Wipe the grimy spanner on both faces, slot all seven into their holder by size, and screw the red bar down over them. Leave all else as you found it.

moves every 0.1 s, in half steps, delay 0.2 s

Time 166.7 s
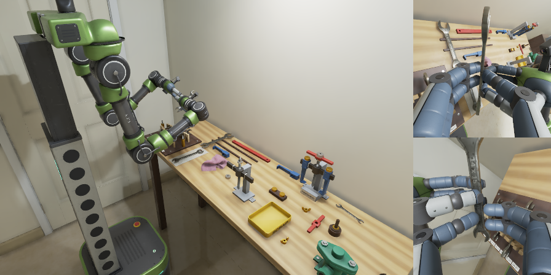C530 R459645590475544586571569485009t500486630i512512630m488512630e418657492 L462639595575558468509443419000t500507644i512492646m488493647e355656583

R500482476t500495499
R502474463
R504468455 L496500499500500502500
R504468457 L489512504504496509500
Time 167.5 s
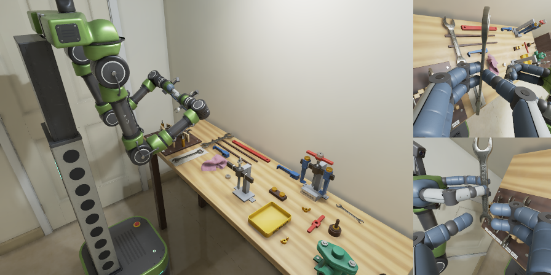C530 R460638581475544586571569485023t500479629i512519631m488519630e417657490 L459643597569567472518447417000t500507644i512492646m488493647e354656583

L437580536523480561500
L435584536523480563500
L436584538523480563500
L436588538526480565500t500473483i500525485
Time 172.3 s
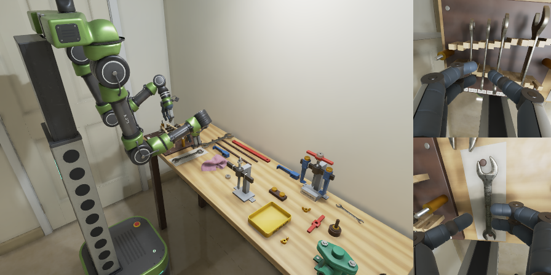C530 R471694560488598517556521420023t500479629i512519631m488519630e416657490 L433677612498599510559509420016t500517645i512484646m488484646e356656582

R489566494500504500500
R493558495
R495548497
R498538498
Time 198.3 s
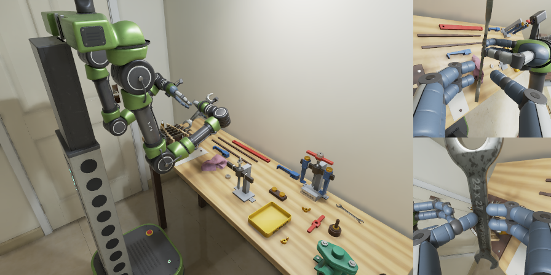C530 R485645573475544586571569485012t500486629i512514630m488515630e443657474 L470641574575558468509442419022t500521645i512481647m488481646e369658557

L535532478
L532526484
L520516488
hold
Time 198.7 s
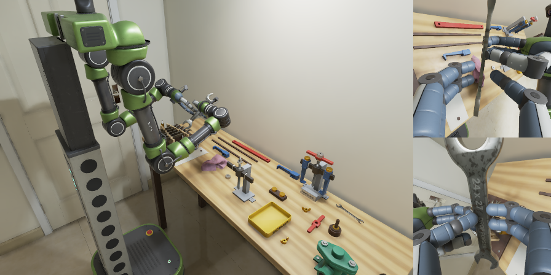C530 R485645573475544586571569485012t500486629i512514630m488515630e443657474 L476646571575558468509443418022t500521645i512481647m488481646e369658556

Rt500520484
hold
hold
Lt500496500i500505500m500505500
hold
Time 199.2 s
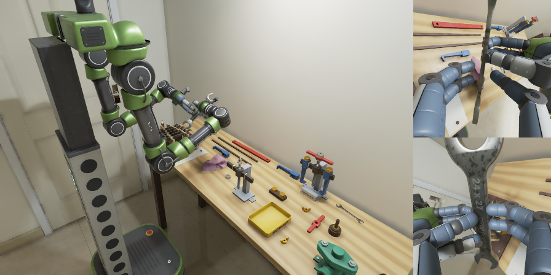C530 R485645573475544586571569485012t500486629i512514630m488516630e443657474 L477647570575558468509443418022t500521645i512481647m488481646e369658556

L500500498i500505500m500505500
Lt500496500i500505500m500505500
Lt500496500i500505500m500505500
Lt500496501i500505500m500505500
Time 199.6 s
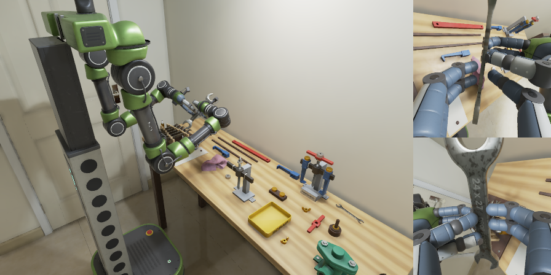C530 R485645573475544586571569485012t500486629i512514630m488516630e443657474 L477647570575558468509443418011t500515645i512488647m488488647e369658556

Lt500496501i500506500m500505500
Lt500495500i500506500m500501500
Lt500494500i500500499m500499500
Lt500493497i500506497m500506498
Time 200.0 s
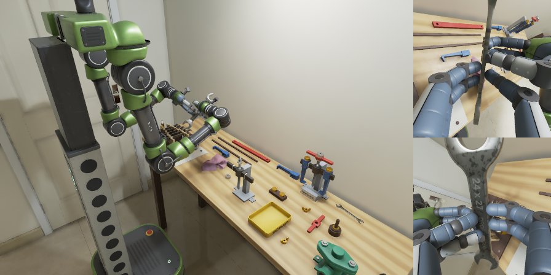C530 R485645573475544586571569485012t500486629i512514630m488516630e443657474 L477647570575558468509443418004t500512646i512491648m488491647e369658556

Lt500482490i500516492m500517492
Lt500473482i500525487m500526487
Lt500471480i500527485m500527485
hold
hold
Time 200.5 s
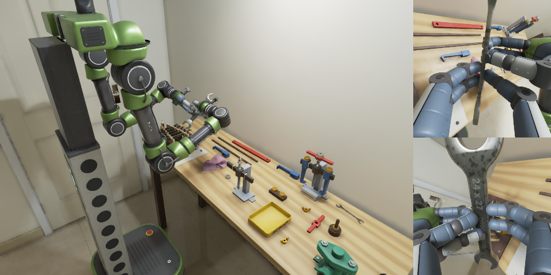C530 R485645573475544586571569485012t500486629i512514630m488515630e443657474 L478647570575558468509443418000t500508644i512492647m488492646e369658556

Lt500472482
hold
hold
Rt500521483i500487494
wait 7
L496496501
hold
hold
hold
Rt500512492i500493497m500491496 L498496498
Rt500499500i500499500m500499500
Rt500498500i500501500m500501500
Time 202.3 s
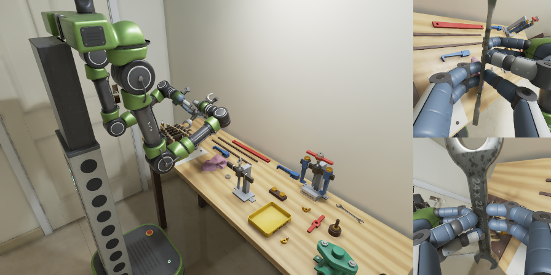C530 R485645573475544586571569485012t500486629i512514630m488515630e443657474 L478647570575558468510443418000t500508644i512492647m488492646e369658557

Rt500497500i500503500m500503500 L498496498
Rt500496500i500504500m500505500
R497498496t500492500i500509500m500509500
R498492486t500493500m500506500
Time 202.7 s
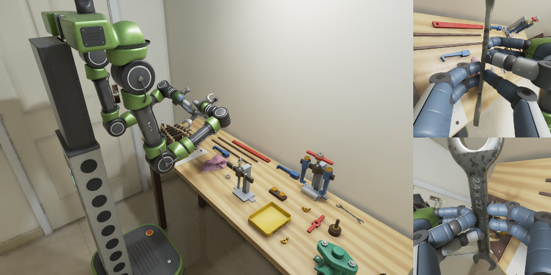C530 R485645573475544586571569485017t500483629i512516630m488517630e443657474 L478647570575558468510443418000t500508644i512492647m488492646e369658557

R500482476i500505500
R501472461 Lt500473483i500527484
R504468455 L496498499
R504468455 L486506502504496509500
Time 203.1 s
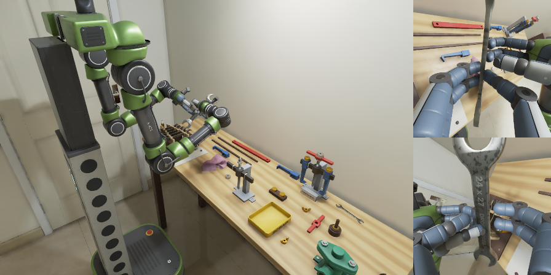C530 R485642569475544586571569485030t500476629i512523630m488523630e443657473 L478647570575558468510443418000t500508644i512492647m488492646e369658557

R504474463 L475518508507492519500
R500482476 L460532517514488534500
L448544526518484544500
L440552529522482553500
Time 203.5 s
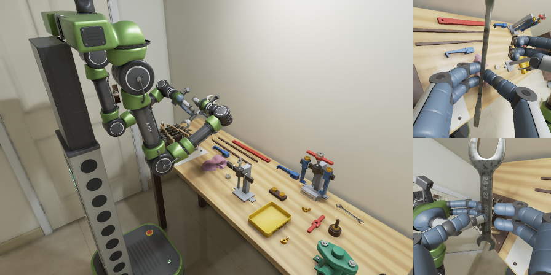C530 R486638563475544586571569485031t500476629i512523630m488523630e442657472 L474650572570566473518447417000t500508644i512492647m488492646e368658556

L437558532524480557500
L435558532525478559500
L435560532525478559500
L435562532525478561500
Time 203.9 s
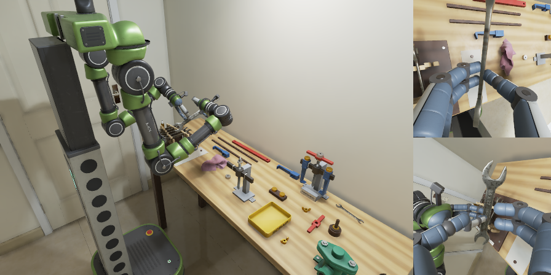C530 R486638563475544586571569485031t500476629i512523630m488523630e442657472 L462662578543590492544472415000t500508644i512492647m488492646e367658555

L439568531523480561500
L446578528518482558500
L458584524513486551500
L472578515507492539500
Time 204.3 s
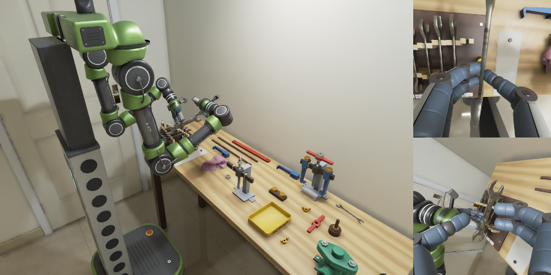C530 R486638563475544586571569485031t500476629i512523630m488523630e442657472 L452675584510599507558500419000t500508644i512492647m488492646e369658556

L487564506501496526500
L496540501
hold
hold
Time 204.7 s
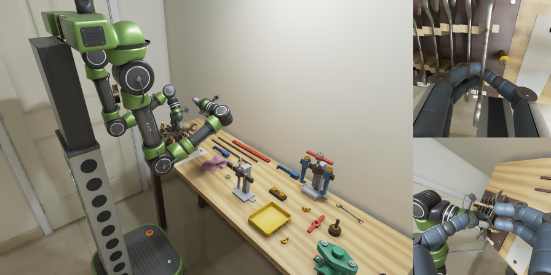C530 R486638563475544586571569485031t500476629i512523630m488523630e442657472 L449686586494599508560510420000t500508644i512492647m488492646e370658557

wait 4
L500496500
hold
hold
hold
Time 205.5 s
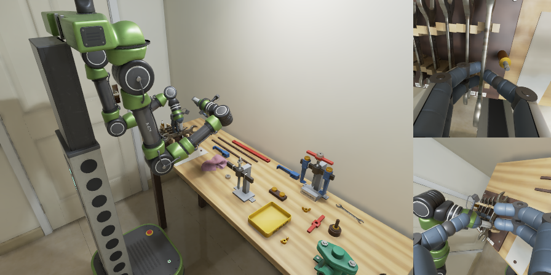C530 R486638563475544586571569485031t500476629i512523630m488523630e442657472 L449686586494599508560510420000t500508644i512492647m488492646e370658557

L497508496
L495522497500502502500
L495530497
L498530498
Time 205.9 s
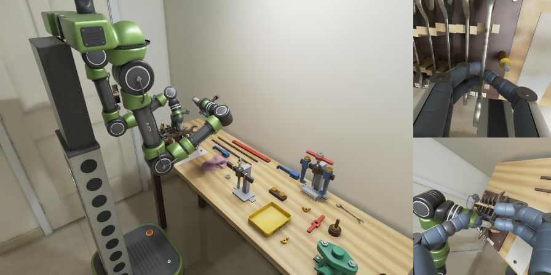C530 R486638563475544586571569485031t500476629i512523630m488523630e442657472 L449688586494599508559510420000t500508644i512492647m488492646e370658556

L498528498t500474484i500528483m500526485
L498526498
L498518498
hold
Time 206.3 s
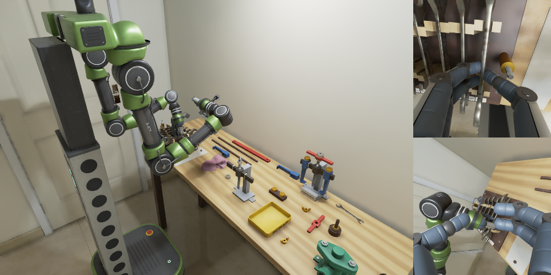C530 R486638563475544586571569485031t500476629i512523630m488523630e442657472 L449693586493599508559511420000t500509644i512492647m488492646e369658556

hold
hold
R512502490494506491500 Lt500479489i500521489m500520490
R529504479488514480500 L500496500t500493497i500508497m500507497
R551508465481524463500 Lt500501500i500499500m500499500
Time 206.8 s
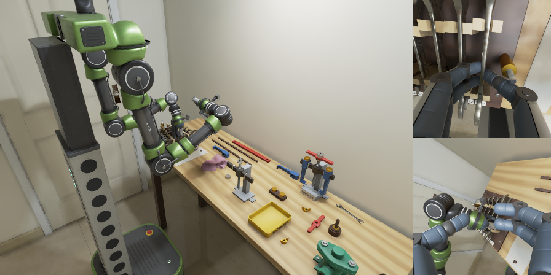C530 R486638563475544586571569485031t500476629i512523630m488523630e442657472 L449694585493599509559511420000t500509644i512493646m488492646e368658556

R565512454475532452500 Lt500502500i500498500m500498500
R576516446470538444500 Lt500502500i500497500m500497500
R581518441467542441500 L498494498t500503499i500496499m500496499
R581518443467542441500 L498478498502500498500t500506500i500494500m500494500
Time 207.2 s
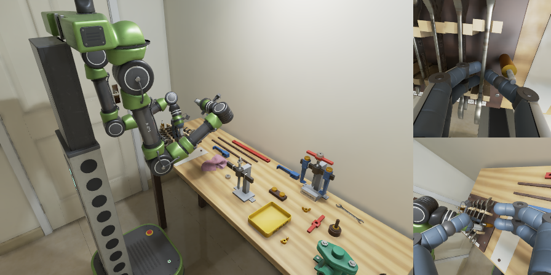C530 R495640557498557582580550468031t500476629i512523630m488523630e442657471 L449694586493599509559511420005t500512645i512490647m488490647e368658556

R578516448468540445500 L498458498501500496500t500507500i500495500
R563512456474534454500 L500430502503500491500t500506501
R547510465480526465500 L503408508506502487500m500499500
R527506479488516478500 L510396523512506474500t500499501
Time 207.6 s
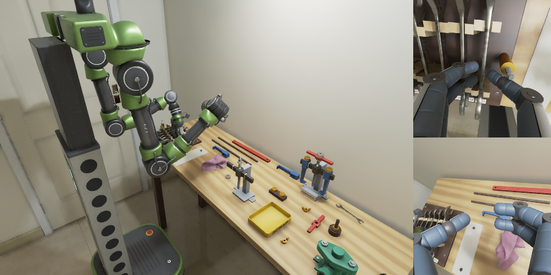C530 R510644547537565566580514442031t500476629i512523630m488523630e438658469 L449690585495599509559510420016t500518645i512485647m488485646e369658556

R512502490 L517392538518510462500
L524396553522514451500
L529400562527516444500
L532406567528518442500t500499500
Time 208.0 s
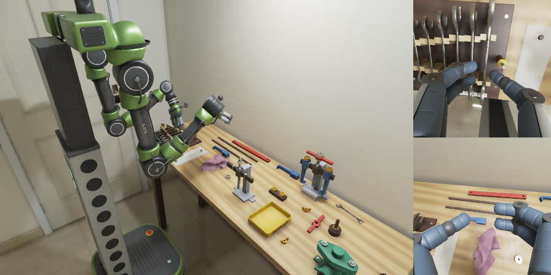C530 R515645543550564558575500434031t500476629i512523630m488523630e437658468 L452673590512598516557506418017t500518646i512484647m488484646e370658557

L535408571530520440500
L535414569528518442500
L532420563527518444500
L526436552523514455500
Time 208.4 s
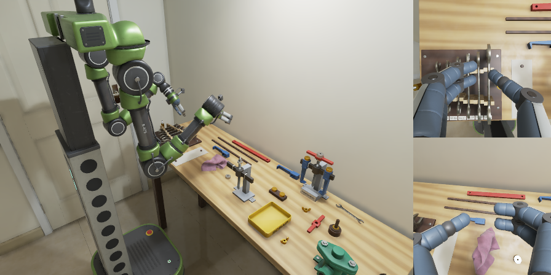C530 R515645543551564558575500434031t500476629i512523630m488523630e437658468 L460655603550582528548501412016t500517646i512484647m488484646e369658557

L519450539518510464500
L510470523
hold
hold
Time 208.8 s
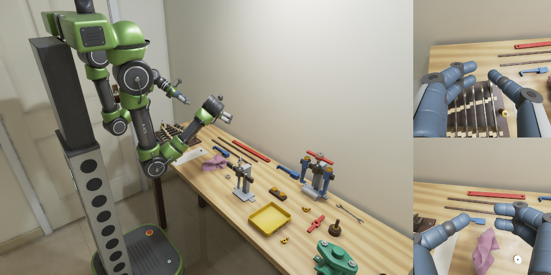C530 R515645543551564558575500434031t500476629i512523630m488523630e437658468 L464645611569565532542500409016t500517646i512484647m488484646e369658558

hold
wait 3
L500502498
hold
hold
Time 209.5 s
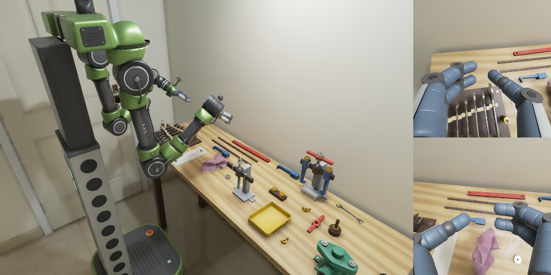C530 R515645543550564558575500434031t500476629i512523630m488523630e437658468 L464644611569565532542500409016t500517646i512484647m488484646e369658558

hold
hold
B500495500
B501487500
L499498496 B502477500
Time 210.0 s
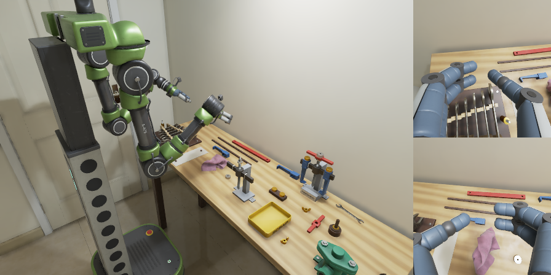C530 R515645543551564558575500434031t500476629i512523630m488523630e437658468 L464645611569565532542500409016t500517646i512484647m488484646e369658558

B503468500
B504459500
B505452500
B505445500
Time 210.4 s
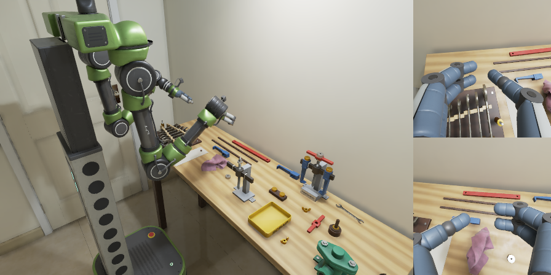C530 R522645536551564557575500434031t500476629i512523630m488523630e445658458 L471645604569565532542500409016t500517646i512484647m488484646e378658548

B505440500
B506436500
B506433500
B506431500
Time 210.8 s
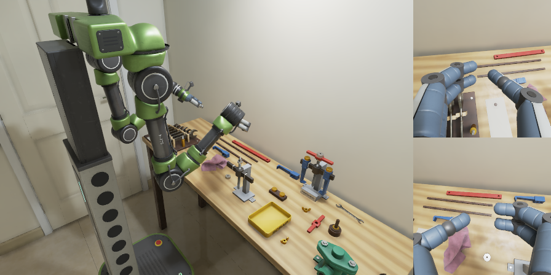C530 R538645518551564557575500434031t500476629i512523630m488523630e462658440 L487645586569565532542500409016t500517646i512484647m488484646e395658530

B506430500
B507431499
B506433499
B506437500
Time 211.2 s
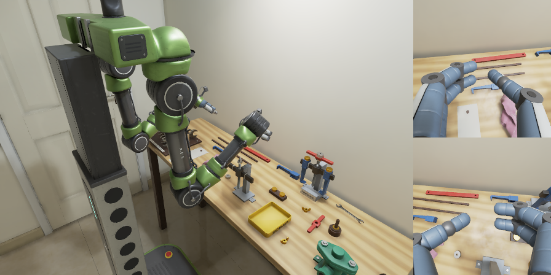C530 R561645493551564558575500434031t500476629i512523630m488523630e482658418 L510645560569565532542500409016t500517646i512484647m488484646e414658508

B505442500
L494498501500502498500 B505448500
B504455500
L494500503 B504463500
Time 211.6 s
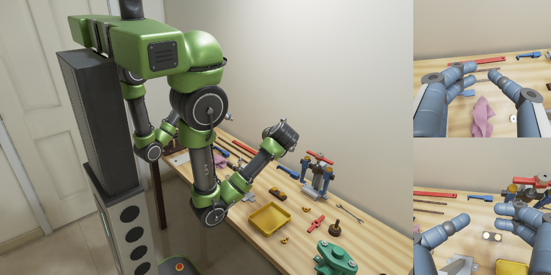C530 R576645475550564558575500434031t500476629i512523630m488523630e499658399 L525645543569565532542501409016t500517646i512484647m488484646e431658489

B503471500
B502480500
B500490500
hold
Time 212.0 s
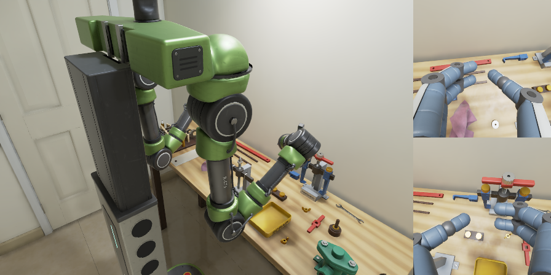C530 R586645464550564558575500434031t500476629i512523630m488523630e508658389 L535645532570564532541500409016t500517646i512484647m488484646e440658479

hold
hold
hold
hold
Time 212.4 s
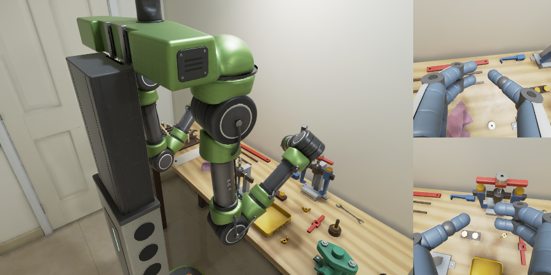C530 R586645464551564558575500434031t500476629i512523630m488523630e508658388 L535645532570564532541500409016t500517646i512484647m488484646e440658478

hold
hold
hold
hold
